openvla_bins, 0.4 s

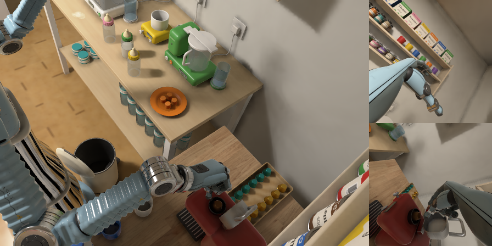R 87 188 830, 16 81 56, 78 -45 43, 9, tips 17 65 127, 16 112 127, 6 69 81, -9 63 72, -21 61 63. L -190 -485 867, 80 54 -25, -57 81 -10, 108, tips 16 -23 126, 25 -155 127, 7 -155 127, -11 -156 122, -28 -156 103. Camera 1994, 13 -55 -83

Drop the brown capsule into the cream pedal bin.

137 159 151 128 128 128 19 128 128 128 128 128 128 128 128 128 128 128 128 128 128 128 128 128 128 128 128 128 255 128 128 128 128 128 128 128 128 128 128 128 128 128 128 128
